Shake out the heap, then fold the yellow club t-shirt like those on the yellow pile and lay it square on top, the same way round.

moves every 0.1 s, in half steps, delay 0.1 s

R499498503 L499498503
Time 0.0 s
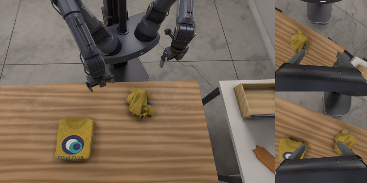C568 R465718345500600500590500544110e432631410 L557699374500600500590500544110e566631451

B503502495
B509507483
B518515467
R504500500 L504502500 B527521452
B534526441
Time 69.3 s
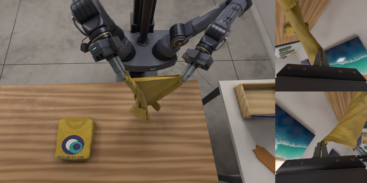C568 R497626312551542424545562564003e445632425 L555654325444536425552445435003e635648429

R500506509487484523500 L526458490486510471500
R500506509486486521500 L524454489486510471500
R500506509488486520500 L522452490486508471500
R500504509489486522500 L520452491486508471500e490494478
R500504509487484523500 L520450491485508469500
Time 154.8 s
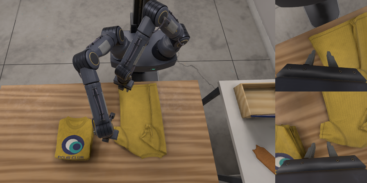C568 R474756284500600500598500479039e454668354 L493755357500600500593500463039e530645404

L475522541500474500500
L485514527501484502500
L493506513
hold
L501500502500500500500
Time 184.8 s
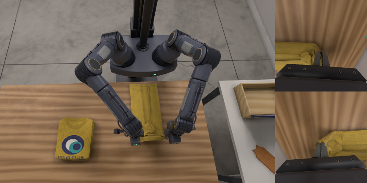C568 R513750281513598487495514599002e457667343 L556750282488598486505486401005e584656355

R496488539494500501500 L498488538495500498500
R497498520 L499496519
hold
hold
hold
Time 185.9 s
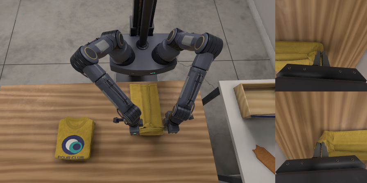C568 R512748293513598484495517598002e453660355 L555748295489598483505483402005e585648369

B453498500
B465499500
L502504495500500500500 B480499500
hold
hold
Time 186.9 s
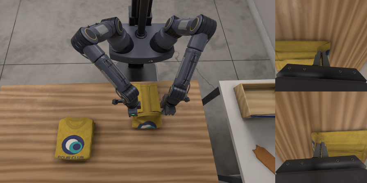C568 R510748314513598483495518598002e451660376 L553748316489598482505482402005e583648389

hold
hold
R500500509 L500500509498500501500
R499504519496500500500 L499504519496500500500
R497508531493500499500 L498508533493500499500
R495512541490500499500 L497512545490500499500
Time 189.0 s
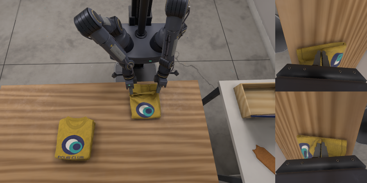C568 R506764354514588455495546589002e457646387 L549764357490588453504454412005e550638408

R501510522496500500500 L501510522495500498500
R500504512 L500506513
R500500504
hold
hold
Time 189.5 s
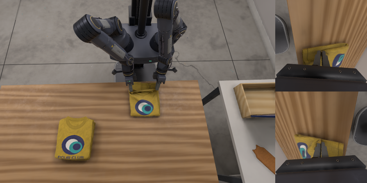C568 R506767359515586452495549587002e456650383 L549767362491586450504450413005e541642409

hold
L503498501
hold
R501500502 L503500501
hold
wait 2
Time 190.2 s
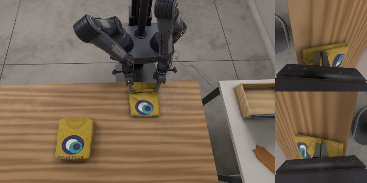C568 R506767359515586452495549587002e456650383 L549767362490586450504450413005e541642409

R500498500 L503498501
R501498497 L502498499 B499500500
R500498496 L503498496 B497500500
R501498493 L502500495 B495500500
R500498491 L501498490 B494500500
R500500488 L502500487 B493500500
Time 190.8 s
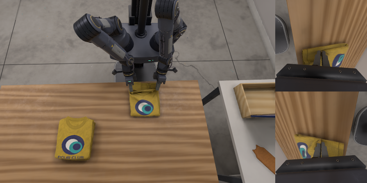C568 R506767358515586452495549587002e456650385 L549767362491586450504450413005e542641410

R501500486 L501498486 B492500500
R501500481 L502500483 B491500500
R501498481 L501498481 B489500500
R500498479 L502500478 B488500500
R501498477 L503498476 B487500500
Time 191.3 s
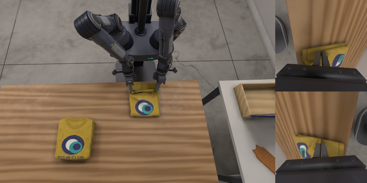C568 R506767358515586452495549587002e456650389 L549767361490586450504450413005e544642412

R502498474 L504498475 B486500500
R503498471 L503498471 B485500500
R501498472 L502498474 B485500500
R502500470 L502498470 B484500499
R502498470 L503498469 B484500499
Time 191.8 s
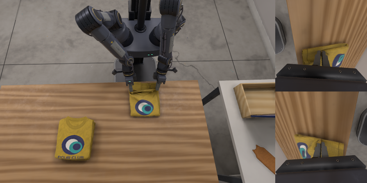C568 R506767358515586452495549587002e456650396 L549767362490586450504450413005e547642416

R501498468 L503498469 B483500500
R501498468 L502498470 B483500500
R502500467 L502500467 B482500500
R502498470e513502495 L503498469 B483500500
R501498468e515502494 L502500467 B483500500
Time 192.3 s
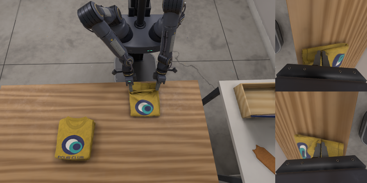C568 R506767359515586452496549587002e457651404 L549767362490586450504450413005e551644420

R502498470e513502495 L503498469 B484500500
R501498468e512504493 L502498470 B484500500
R502498470e512504493 L503498471 B484500500
R503498471e512504493 L503498471 B484500500
R502498474e511506494 L503498473 B485500500
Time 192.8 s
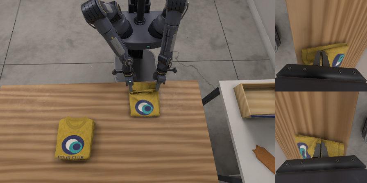C568 R506767358515586452495549587002e460652411 L549767362490586450504450413005e556645424

R500498475e511504494 L502498474 B486500500
R501498477e511504494 L503500476 B487500500
R500498479e510504492 L500500479 B488500500
R499498482e508506493 L502498483 B490500499
R500498484e506506494 L501498486 B491500499
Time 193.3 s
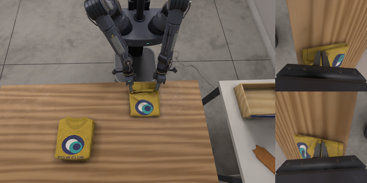C568 R506767359515586452495549587002e463652417 L549767362490586450504450413005e560648428

R501500486e504506495 L502498487 B492500500
R500498488e504504495 L500498488 B493500500
R498498492 L501498490 B495500500
R499500494 L502500495 B496500500
hold
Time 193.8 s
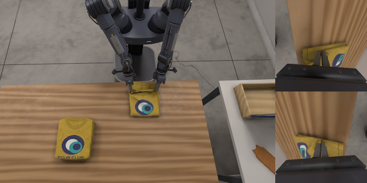C568 R506767359515586452496549587002e463653420 L549767362490586450504450413005e562649430

R500498500 L500498500
hold
hold
R499498503
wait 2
R499500507 L501498506
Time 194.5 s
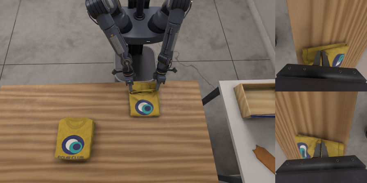C568 R506767359515586452496549587002e463654420 L549767362490586450504450413005e562649431

R499500514 L502500512
R499500523 L502502520
R497504529 L503504526
R497506531 L500506530
R497508531 L499506528
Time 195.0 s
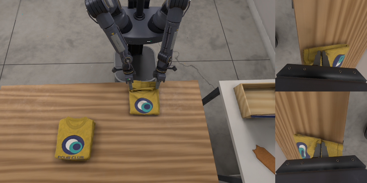C568 R505768363515586452496549587002e463653421 L549768366490586450504450413005e560648432

R500506525 L500506521
R501506518 L501506515
hold
hold
hold
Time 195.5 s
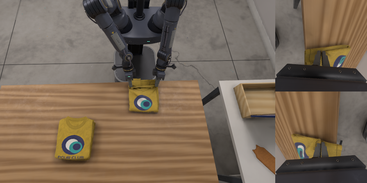C568 R505769368515586452496549587002e461654421 L549769370490586450504450413005e556648433

hold
R500494500 L502494499
R500486496 L503486496
R501476490 L503476494
R503468489 L502470492
R503462489498500501500 L503462489
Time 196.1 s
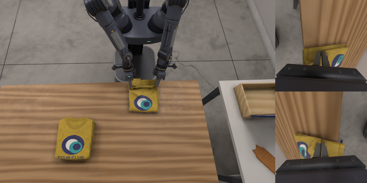C568 R505766366515586452496549587002e462652423 L549766368490586450504450413005e558647434

R503458489 L506458490500498500495
R501456490 L504454491
R501452490 L503452494
R502458495 L504458495
R504466498 L504466495
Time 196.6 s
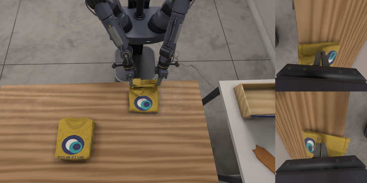C568 R506755363515586451495550586002e461646428 L550755366491586450504450413004e567641439

R504482503 L505482502
R503498510 L503498510
R503508514 L503508514
R500514516 L502512517
R501524518 L502522517
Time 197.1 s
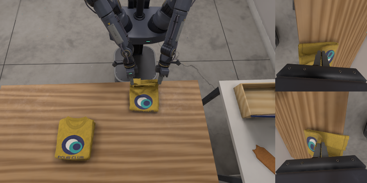C568 R507753365515586451495550586002e460645430 L551753367491586450504450413004e570640442

R501530518 L501532518
R500532516 L501534518
R498532517 L501532518
R500530516 L500530516
R499528514 L500528516
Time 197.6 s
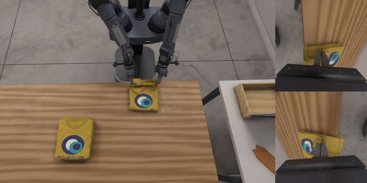C568 R507761369515586451495550587002e464646428 L551761371491586450504450413004e563642439

R499526514 L501524515
R499522514 L500522513
R499518514 L500520513
R500516512 L501514511
R500510509 L500510509
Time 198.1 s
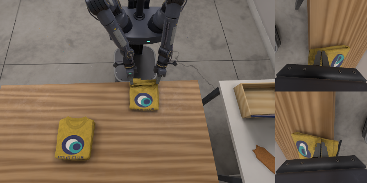C568 R507768372515586451495550587002e463650423 L551768374491586450504450413004e556645436

R498506505 L501506506
hold
R499500503
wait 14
R501502502 L501502502
R501506502 L499506503
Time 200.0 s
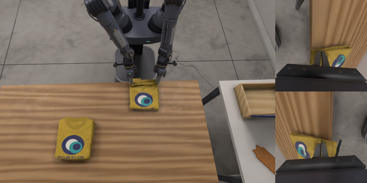C568 R507769373515586451495550586002e462652422 L551769375491586450504450413004e554646435

R499510503 L499510503
R498512501 L499514503
R498512501 L499512503
R501510502 L497510504500500500500
R499506503 L498506508
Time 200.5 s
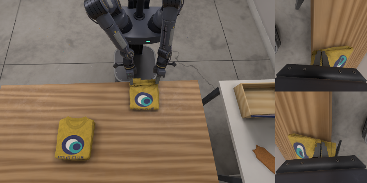C568 R507772373514586451495550586002e462654420 L550771375491586450505450414004e552648434

R497502504 L497506511
R496500505 L495504516
R494500506 L495504521
R491500509 L496504525
R491500509 L496504525
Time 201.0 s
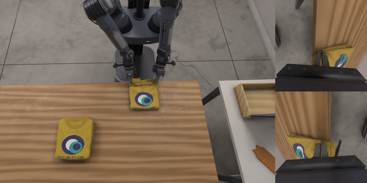C568 R506772373515586451495550586002e461655420 L549772377490585449505449414004e549648435

R493500508 L496504523
L496504518
R496500505
hold
hold
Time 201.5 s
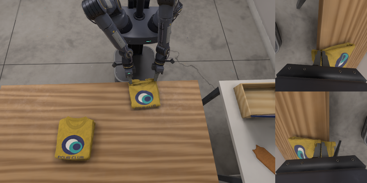C568 R505772375515586451495550586002e459655420 L548771381490585449505449414004e546648437

hold
R501500502500500500510
R501500502500500500504
R498500501500500500511 L501504506502500499510
R498498501e508496502 L501502506
R499498503500500500514 L501500506502500499519
R503492501 L502496504
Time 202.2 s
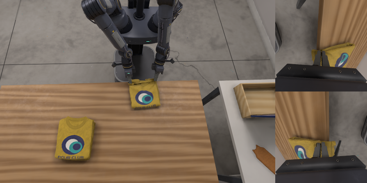C568 R504772375515586451495550586003e459654420 L548772381490585449505449414007e546648437

R502490504500500500522 L499490503501500502508
R501488511 L499486507
R500486516500500500504 L500484513500500500504
R497482527494500501500 L501482522495500498500
R492478536487500500505 L502478533487500498505
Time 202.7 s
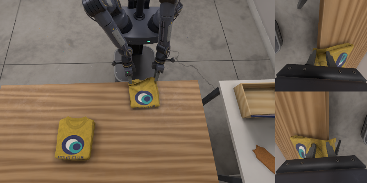C568 R505769376515586451496550586033e460652423 L548769383490586450505450414033e548646439

R490476549484500500500 L507476542483500498500
R487474555483500498505 L510474547481500499505
R486474553481500499500 L512476548482500501500
R484476550484500500505 L513476541482500501504
R486478546484500500500 L515478535484500500500
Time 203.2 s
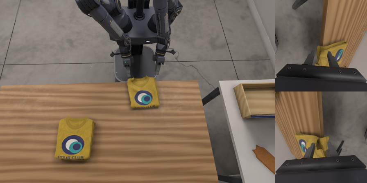C568 R501763388515578439496562578043e452651426 L550763393491578438504438421043e536644449

R486478542486500499500 L513478532486500499500
R490484533488500500500 L509484525488500500500
R493490520493500499500 L509490516493500499500
R497496511 L505496509
R500496504498500501500 L502498504498500501503
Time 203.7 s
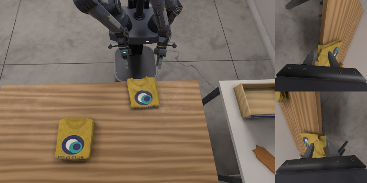C568 R498759397516571431496570571048e449651427 L553759400491571430504430429047e530645454

hold
R501500502 L501498502500500500500
hold
hold
L501500502
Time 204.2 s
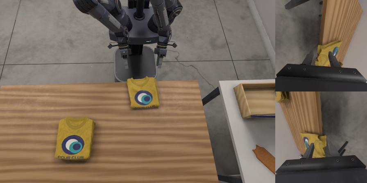C568 R498759398516570430496571571048e449651427 L553758400491570429504429429050e530645454

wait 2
R503502501497500499500 L498502501497500499497
R503508501493502499496 L495508498493500499494
R504516498487502500500 L489514497486500499500
R506520494480500502492 L485518494481500499490
R508518493479500500500 L485516494481498499500
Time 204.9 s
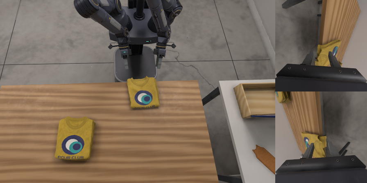C568 R498760397515566427497574567048e451656421 L551760400492566426503426433050e523651452

R508516498484502500500e560542456 L488512495481498499500
R508514498487502500500e628500480 L491510496484500500500
R507506496489500501500e627484499 L496508497488500500500e493526479
R505498497494500501500e565490506 L502504499496500500500e537488459
Re515498503 Le565468448
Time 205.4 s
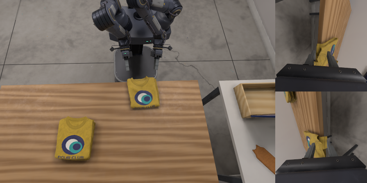C568 R500765396515555418497583556040e472663412 L548764398493555417503417445040e512665449

Le575468445
L499500503e578472446
Le580478450
Le581484451
Le582490455
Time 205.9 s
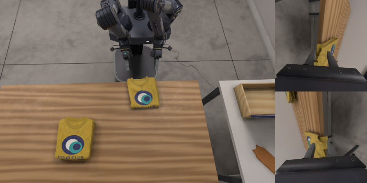C568 R500764395515555418497583555040e474663413 L548764398493555416503416445040e530658436

R501504506500500500496e530500500 L500500500498500501496e571498459
R503516510e615498515 L499502498496500500500e532512471
R503512501493500499500e691498546 L496504497493500499500e496524480
R503498489487502500500e673508554 L494506497490500499500
R502494487487502500500e596522530 L494506497490500499500
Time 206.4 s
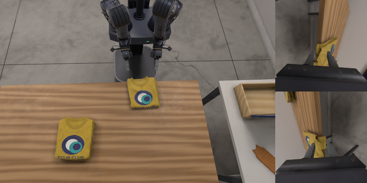C568 R500767396515554417497584554036e495663417 L548765397494552415503415447036e542659428

R501502493488500500500e538528499 L493506495491500500500
R498504496 L495504498494500501500e505522484
Le529510477
L501498502e541504475
R503506494496502500500 L496506493496500500500e524518478
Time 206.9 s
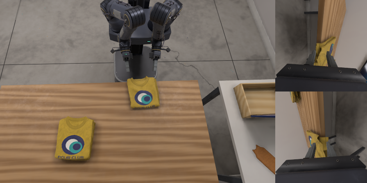C568 R500767394515547413498588547036e508667420 L547766396494547412503412453036e541665424

R507516480488502500500 L488514479488500500497e508538473
R511522469486500499500 L486518466486500499500e497548474
R510520460484500500500 L487518459484500500500e503544471
R507512462487500500500 L491512462486500499500e508532477
R505504468491500500500 L496504468490500499500
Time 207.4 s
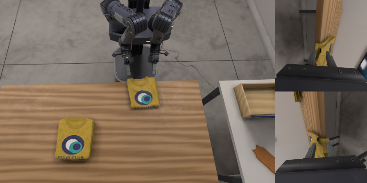C568 R502771388515538409498592538036e511676416 L544769390494538408502408461033e544674417

R502496474 L498498476
R500492479497500499500 L500496479
R500490484 L502492483
R501486486 L501490486498500501500
R500484488e499480510 L500488488
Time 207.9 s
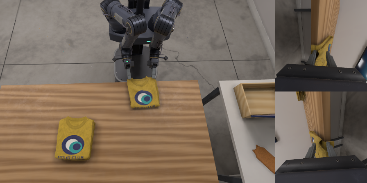C568 R503770380515534407499594534036e510677416 L544770382494534406502406465033e546674416

R500486488e510482515 L501488490
R500488488e516486516 L501488490
R500490488e519488517 L500492488
R500492491e518494515 L499494489
R501496493e516498512 L499496494
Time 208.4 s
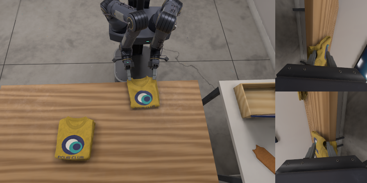C568 R503767377515534407499594534036e512672419 L544767379494534406502406466033e548671417

R501498497e511500508
L500498500
hold
hold
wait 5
R501502502500500500491 L499502503500500500494
